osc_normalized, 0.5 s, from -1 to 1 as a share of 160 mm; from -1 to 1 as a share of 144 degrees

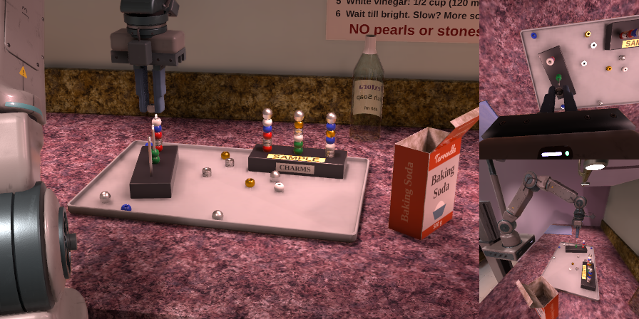R 618 13 138, 0 0 -100, -11 -99 0, 15. Base. Camera -440 -298 494, 91 14 -39, 15 -99 -1

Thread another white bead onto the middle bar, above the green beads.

[0.003, 0.006, -0.034, 0.000, 0.000, 0.000, 0.81, 0.000, 0.000, 0.000]
